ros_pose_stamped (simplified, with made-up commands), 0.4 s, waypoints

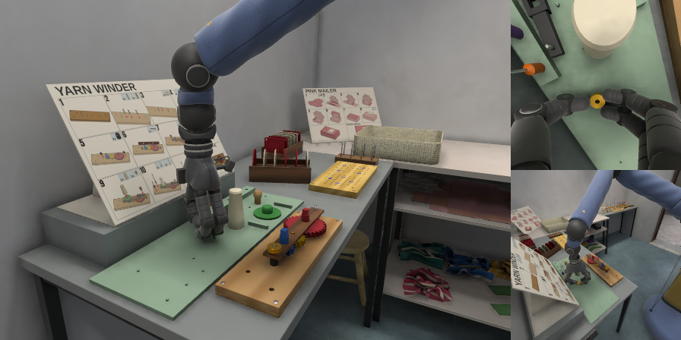R 700 -601 19, 0 0 -100, -82 57 0, 16, tips 0 -20 159, 15 19 160, -15 18 160. Base. Camera 320 -13 373, 38 -88 -29, -92 -39 0
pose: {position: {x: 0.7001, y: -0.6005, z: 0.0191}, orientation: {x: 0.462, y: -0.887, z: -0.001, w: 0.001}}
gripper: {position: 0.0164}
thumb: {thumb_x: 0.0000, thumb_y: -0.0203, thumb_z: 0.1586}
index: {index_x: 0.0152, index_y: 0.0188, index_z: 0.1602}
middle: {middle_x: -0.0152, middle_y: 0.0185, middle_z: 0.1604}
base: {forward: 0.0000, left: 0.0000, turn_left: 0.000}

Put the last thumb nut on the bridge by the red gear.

pose: {position: {x: 0.7001, y: -0.6006, z: 0.0191}, orientation: {x: 0.462, y: -0.887, z: -0.001, w: 0.001}}
gripper: {position: 0.0000}
thumb: {thumb_x: 0.0000, thumb_y: -0.0169, thumb_z: 0.1573}
index: {index_x: 0.0152, index_y: 0.0147, index_z: 0.1589}
middle: {middle_x: -0.0152, middle_y: 0.0137, middle_z: 0.1592}
base: {forward: -0.0001, left: 0.0001, turn_left: 0.000}
